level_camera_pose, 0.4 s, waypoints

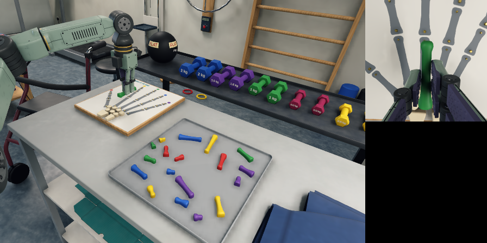R -200 416 846, 0 100 0, 83 0 -56, 13. Base. Camera 511, 3 55 83, 100 -5 0
R450604461500600500583500444013 B500500500

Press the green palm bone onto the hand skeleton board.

R449613462500600500583500444000
